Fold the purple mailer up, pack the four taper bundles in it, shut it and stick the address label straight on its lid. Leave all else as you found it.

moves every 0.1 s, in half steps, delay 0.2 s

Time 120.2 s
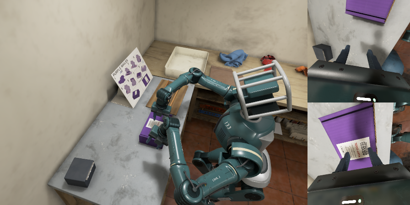C544 R516728452496600501594504467059e570679504 L504718401462591513586541470052e535678320

R547470597
R548480599499500497500
R549490602
R545494594
R529498560
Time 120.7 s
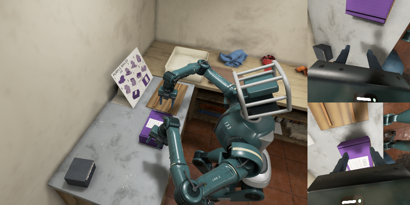C544 R528718476499600500595501467064e584675521 L504718401461591513586541470052e535678320

R512500521
hold
hold
R498500499
hold
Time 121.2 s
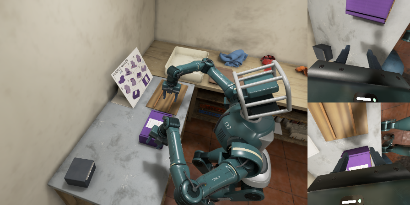C544 R533718487500600500595500467064e594677530 L504718401461591513586541470052e535678320

hold
hold
hold
hold
hold
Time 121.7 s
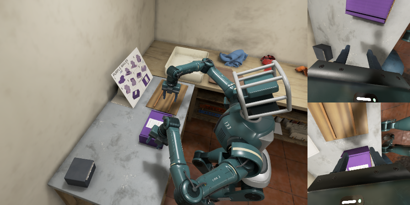C544 R533718487500600500595500467064e594677529 L504718401461591513586541470052e535678320

hold
hold
hold
hold
hold
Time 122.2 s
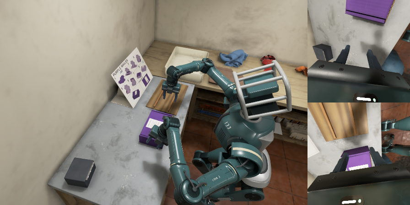C544 R533718487500600500595500467064e594677529 L504718401461591513586541470052e535678320

done
